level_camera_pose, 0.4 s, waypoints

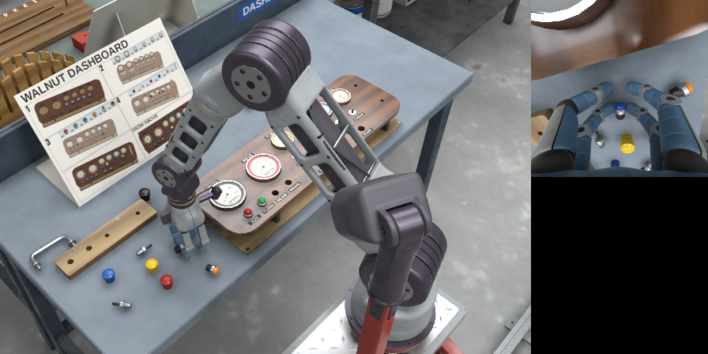R -178 1166 852, 0 100 -1, 54 -1 -84, 19, tips 19 -18 146, 18 18 146, -18 17 149, -18 -16 149. Base. Camera 1184, 0 74 67, 100 0 0
R456791463500600499554499416019t500500500i500500500m500500500r500500500 B500500500

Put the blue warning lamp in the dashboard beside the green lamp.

R456787463501600499552498415019m500485496r500515495
